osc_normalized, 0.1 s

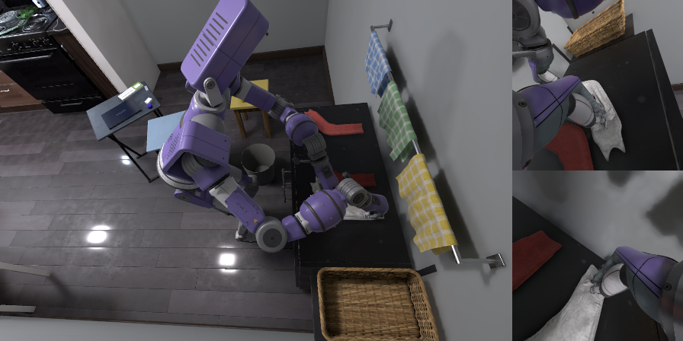R 629 -231 823, 1 0 -100, 100 0 1, 0, tips 16 39 125, 22 52 126, 7 51 126, -12 47 122. L 465 -143 821, 0 0 -100, -52 86 0, 0, tips 16 -38 125, 22 -51 126, 5 -48 125, -12 -47 122. Base. Camera 338 -596 1750, -14 52 -84, 99 3 -15

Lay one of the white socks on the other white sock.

[0.000, 0.001, -0.013, 0.000, 0.000, 0.000, 1.00, 0.000, 0.000, 0.000, 0.000, 0.000, 0.000, 0.000, 0.000, 0.000, 0.000, 0.000, 0.000, 0.000, 0.000, -0.009, 0.000, 0.000, 0.000, 0.99, 0.000, 0.000, 0.000, 0.000, 0.000, 0.000, 0.000, 0.000, 0.000, 0.000, 0.000, 0.000, 0.000, 0.000, 0.000]
